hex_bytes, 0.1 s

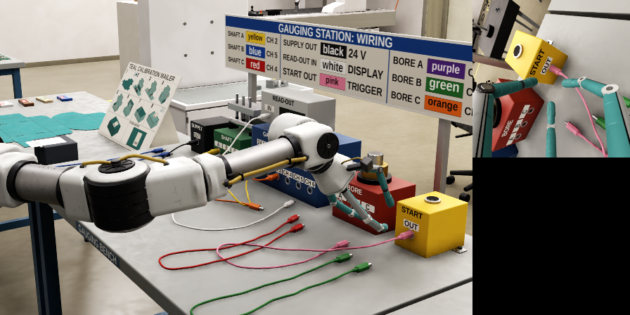R 293 513 1306, 65 68 34, -61 73 -31, 47, tips 0 -34 200, 24 14 199, -24 14 199. Base. Camera 1447, 0 28 96, 100 1 0

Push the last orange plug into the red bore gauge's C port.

6ED8637A97E0848854BFD800800800800800800800800800800800800
